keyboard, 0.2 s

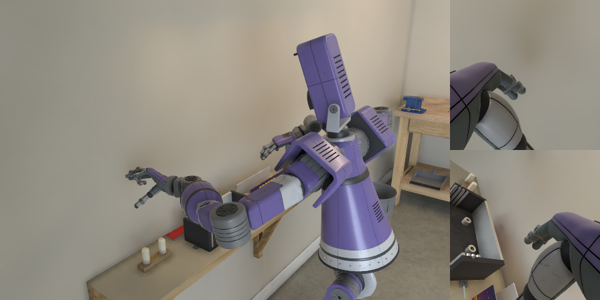R 202 677 1642, -35 93 14, -92 -31 -24, 96, tips 15 -12 123, 23 106 124, 6 106 125, -10 40 66. L -327 609 1228, -90 42 -9, 31 52 -80, 96, tips 15 12 123, 23 -106 124, 6 -106 125, -10 -40 66. Base. Camera 941, -1 36 93, 100 3 0

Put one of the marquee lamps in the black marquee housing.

L> a1 f43 w7 i18 q12 l15
